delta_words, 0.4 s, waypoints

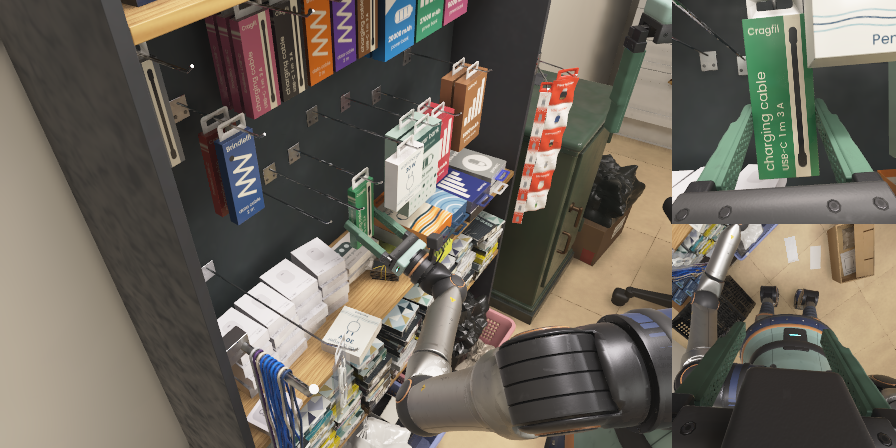R 355 326 557, 0 100 0, 99 0 11, 80. L 17 694 836, -72 -35 59, 64 -1 77, 59. Camera 930, -3 65 76, 100 5 0

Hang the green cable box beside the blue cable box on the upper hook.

R right 0 L right 45 up 21 near 82 tipaway 0 close 3
